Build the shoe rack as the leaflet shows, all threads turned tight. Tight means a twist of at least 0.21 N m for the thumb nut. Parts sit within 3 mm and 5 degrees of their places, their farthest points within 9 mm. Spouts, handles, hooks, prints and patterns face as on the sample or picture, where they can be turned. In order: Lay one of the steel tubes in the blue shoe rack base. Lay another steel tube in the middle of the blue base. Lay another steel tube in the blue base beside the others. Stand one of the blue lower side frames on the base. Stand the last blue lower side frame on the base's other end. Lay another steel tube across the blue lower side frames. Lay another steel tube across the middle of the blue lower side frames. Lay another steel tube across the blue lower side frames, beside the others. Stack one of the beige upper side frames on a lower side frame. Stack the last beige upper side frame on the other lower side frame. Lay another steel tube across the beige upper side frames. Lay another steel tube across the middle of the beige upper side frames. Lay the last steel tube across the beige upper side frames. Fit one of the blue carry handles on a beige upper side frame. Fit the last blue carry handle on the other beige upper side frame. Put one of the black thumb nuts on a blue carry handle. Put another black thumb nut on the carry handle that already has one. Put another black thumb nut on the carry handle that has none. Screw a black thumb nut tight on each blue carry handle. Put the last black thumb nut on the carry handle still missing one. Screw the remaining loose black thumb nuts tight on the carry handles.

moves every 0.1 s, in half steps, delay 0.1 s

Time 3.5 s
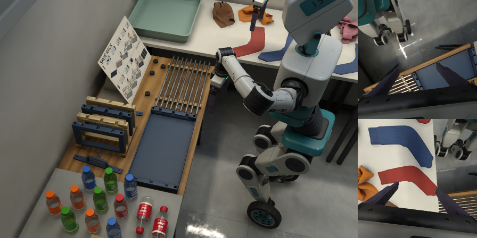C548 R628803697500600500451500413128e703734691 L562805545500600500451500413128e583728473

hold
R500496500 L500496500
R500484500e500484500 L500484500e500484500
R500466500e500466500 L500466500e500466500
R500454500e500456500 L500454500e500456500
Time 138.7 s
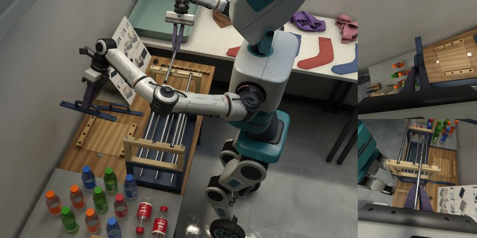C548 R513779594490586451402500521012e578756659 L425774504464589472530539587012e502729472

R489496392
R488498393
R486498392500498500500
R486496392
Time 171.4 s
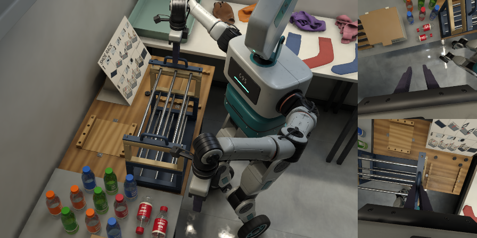C548 R514769572499600499519502598012e522734641 L531751387500600500529500596038e594713414

R504520513
R501518504
R500516500
R500514500
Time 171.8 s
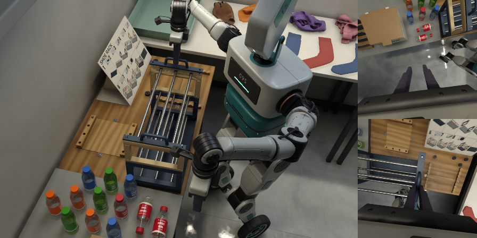C548 R514773574499600499519501598012e524736643 L531751387500600500529500596038e594713414

R500508500
hold
hold
R500506500
R500514500
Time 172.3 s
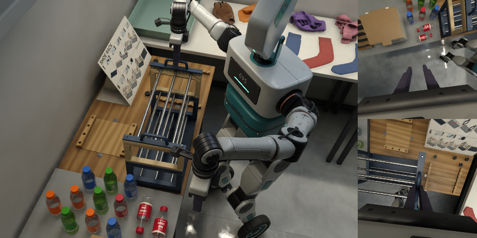C548 R514774574499600499519501598012e524737643 L531751387500600500529500596038e594713414

R500518500
R500516500
R500510500
hold
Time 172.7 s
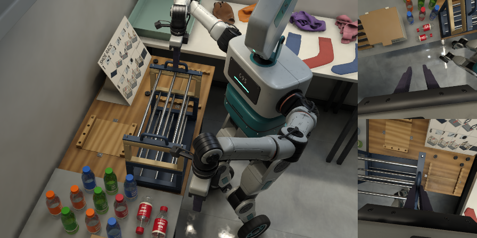C548 R514777574499600499519501598012e525738644 L531751387500600500529500596038e594713414

hold
R500502500500502500520
hold
hold
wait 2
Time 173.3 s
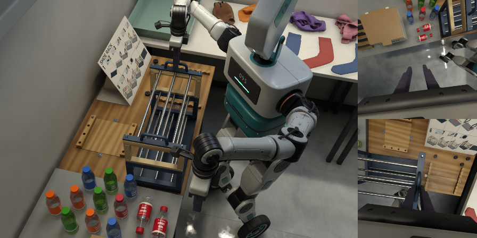C548 R514778574500600499520501598032e525738644 L531751387500600500529500596038e594713414

hold
R500498500
R500484500
R496466501499500501510
R474456504499502501500
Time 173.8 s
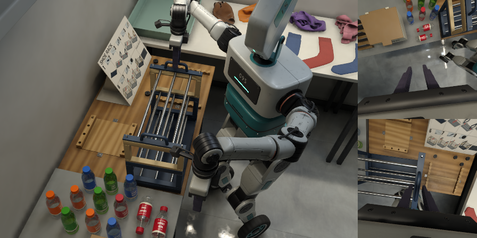C548 R513773574499600498520502598032e524737643 L531751387500600500529500596038e594713414

R447456510501506501500
R420468515503510503500e491482490
R404486524503510506500
R408508544503512506500
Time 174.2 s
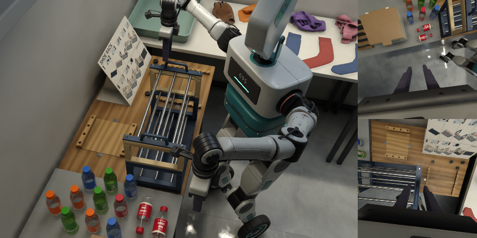C548 R496767579497600499527501596042e522734641 L531751387500600500529500596038e594713414

R424530562503514506500
R453550577502514509500
R480562585502512509500
R495568588503512506500
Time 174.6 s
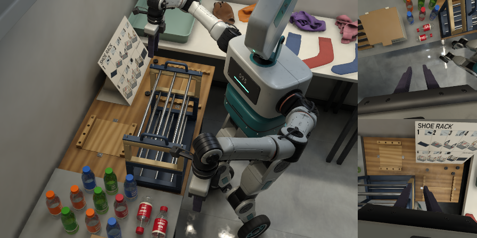C548 R487777593493600501535501594042e530743648 L531751387500600500529500596038e594713414

R499570586504512504500
R501570585504512504500
R501570585503510506500
R502570587503510506500
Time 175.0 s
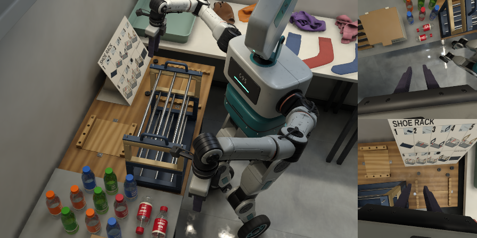C548 R487792612490599504543501590042e546753656 L531751387500600500529500596038e594713414

R501568588504512504500
R499568586504512504500
R501568585504512504500
R501568585504510504500
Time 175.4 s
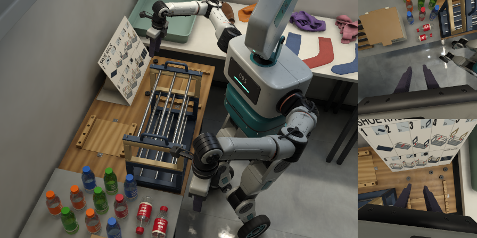C548 R487807631487599507551501586042e562757659 L531751387500600500529500596038e594713414

R499568586504510504500e551516503
R499568586504512504500e537516499
R499568586504512504500e534512499
R501568585504512504500e528510499
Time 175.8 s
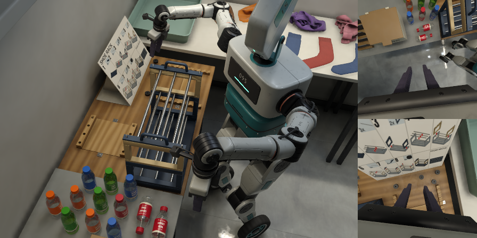C548 R487823650485598510558500582042e570760659 L531751387500600500529500596038e594713414

R501566585504512504500e520510498
R499566586504510504500e511512498
R499568586504510504500
R501566582504512504500
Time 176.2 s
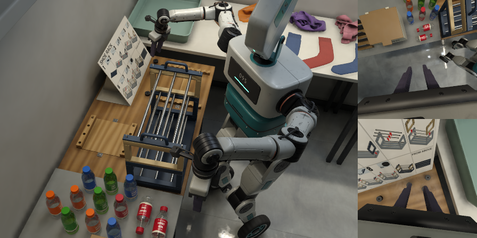C548 R487838669484598514564500576042e573762659 L531751387500600500529500596038e594713414

R500562578504510504500
R498556558504508504500e487512498
R498550534503506503500e489516497
R499538514501504501500e492512497
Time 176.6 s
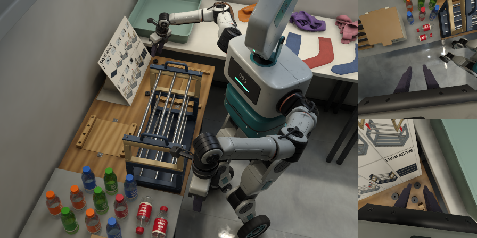C548 R488851682483597517569500572042e571765658 L531751387500600500529500596038e594713414

R498528504e493506498
R499514499e499506499
Re500502500
R500500500
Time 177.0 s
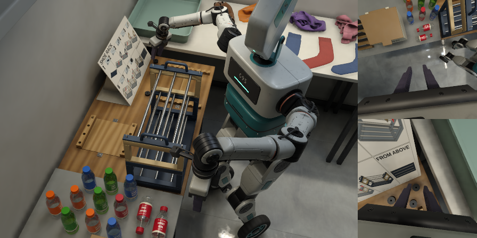C548 R488854683483597517570500572042e570766658 L531751387500600500529500596038e594713414

hold
R500502500
R497510497
R496520496
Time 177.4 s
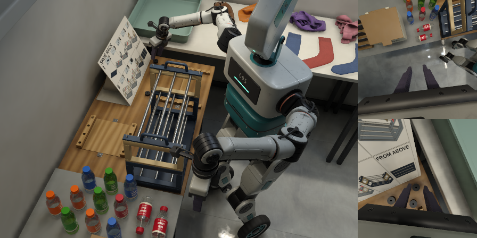C548 R487855683483597517570500572042e569766658 L531751387500600500529500596038e594713414

R496524496
R499526499
R500524500
R500522500
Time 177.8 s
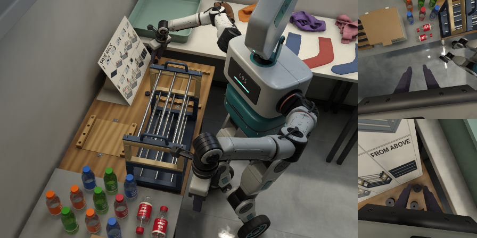C548 R487861682483597517570500572042e567767658 L531751387500600500529500596038e594713414

R500514500
hold
hold
R500498500500498500460
R500500500500500500460
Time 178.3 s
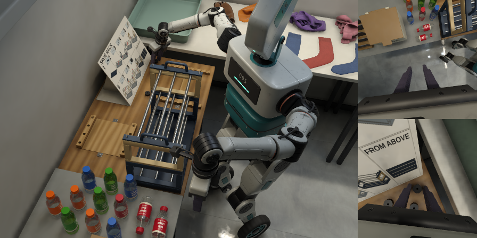C548 R487863682483597517570500572042e566767658 L531751387500600500529500596038e594713414

R500500500500500500460
hold
R500500500500500500490
R500500500500500500490
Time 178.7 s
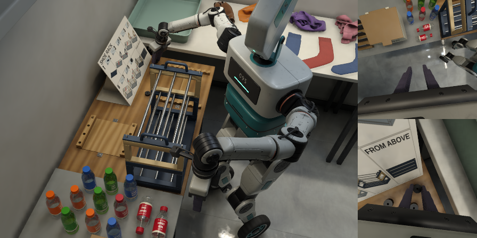C548 R487863682483597517569500572027e566767658 L531751387500600500529500596038e594713414

R500500500500500500490
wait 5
R500484500e510502499
R499468496e514498501
R497458481500496500500e514488504
R491454463500492500500e511488503
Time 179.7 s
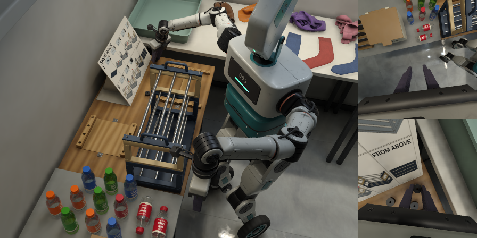C548 R486855679482597517568500573027e569766658 L531751387500600500529500596038e594713414

R484450440500490500500e505488503
R480448421500486500500e497490503
R477446411500486500500
R477444411500486500500
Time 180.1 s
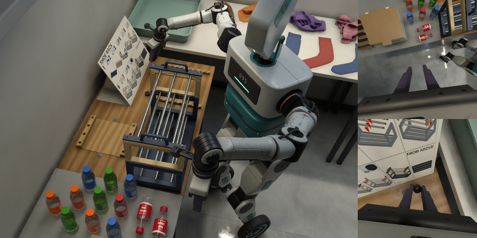C548 R482844662480597516561500580027e569763659 L531751387500600500529500596038e594713414

R477444411499484499500
R477444411499484499500e470490500
R477444411499486499500e466494498
R477444411499486499500e460488498
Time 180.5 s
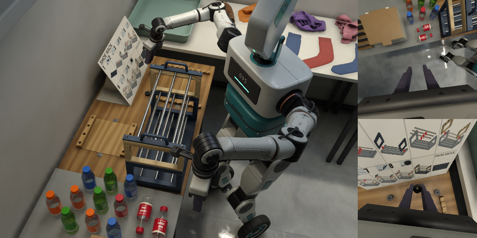C548 R477833645479597514552500585027e563761659 L531751387500600500529500596038e594713414

R477444411500484500500e452486494
R478446410500484500500
R478446410497486500500
R480446408497486500500
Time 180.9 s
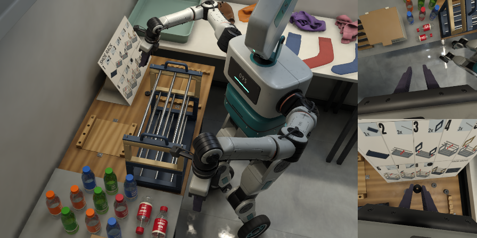C548 R472820625477597511542500591027e552757657 L531751387500600500529500596038e594713414

R483448406500484500500
R484450404500484500500
R490456402500486500500
R494460401499486499500
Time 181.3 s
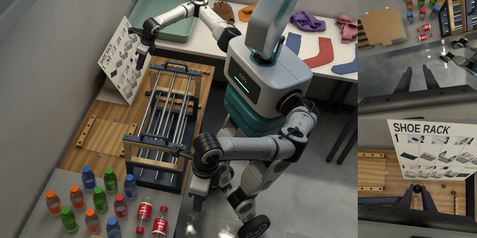C548 R469809604476597509532499595027e537749652 L531751387500600500529500596038e594713414

R499464399499484499500
R500464398500484500500
R502466397499486501500e440454451
R502466397497486500500e442454447
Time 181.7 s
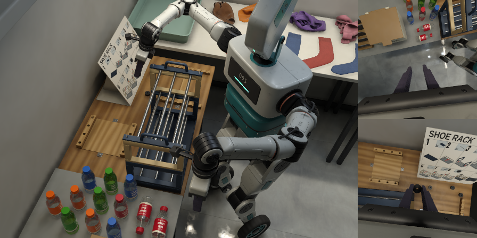C548 R469802581476597506520499598027e523740643 L531751387500600500529500596038e594713415

R501464400499484499500e444456440
R503468398499484499500e447456435
R502466397499486501500
R500466395499486501500
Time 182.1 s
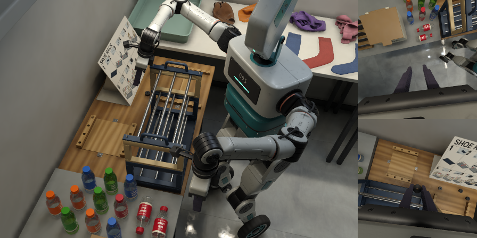C548 R470794559476597503509499600027e511730628 L531751387500600500529500596038e594713414

R502466397500484500500
R502466397499484501500
R503466398499484501500
R501466400497486500500e479468414
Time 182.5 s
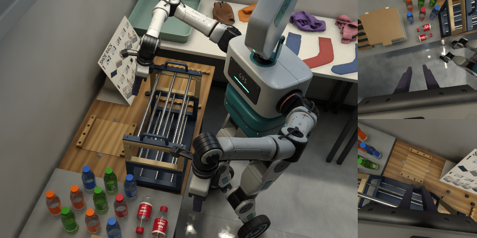C548 R470787536475597500498499600027e503723610 L531751387500600500529500596038e594713414

R502466397499486499500e485468411
R502466397500484500500
R503466398499484501500
R503466398499484501500
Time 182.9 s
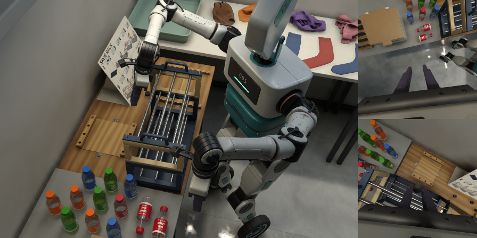C548 R471779514476597497486499599027e500718589 L531751387500600500529500596038e594713414

R502466397499484501500
R502466397499486501500
R500466401499486501500
R501468408499486501500
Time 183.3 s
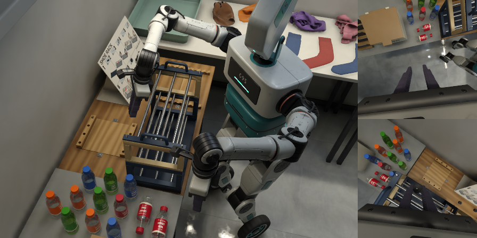C548 R471772491477597495475499597027e503715568 L531751387500600500529500596038e594713414

R501474424499488501500
R502480442499492501500
R501486459499494501500
R499490472499496501500
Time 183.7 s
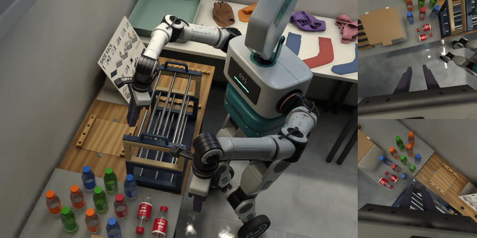C548 R472767477477597493468500595027e507715553 L531751387500600500529500596038e594713414

R498494486
R499498496
hold
hold
hold
